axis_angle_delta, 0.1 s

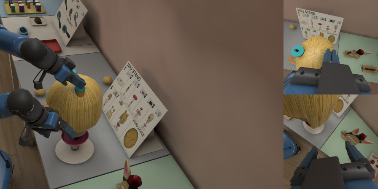R 550 -392 1050, 47 23 -85, 84 -42 35, 94. L 624 -258 1174, 68 21 -71, 29 -96 -2, 7. Base. Camera 582 -1152 1826, 24 76 -60, 97 -19 15

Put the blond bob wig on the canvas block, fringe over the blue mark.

right position: 0.0 0.0 0.0
left position: 0.0 0.0 -0.2; rotation: 0.78 0.55 0.28 0.1; gripper: 0.0
base: 0.0 0.0 0.0
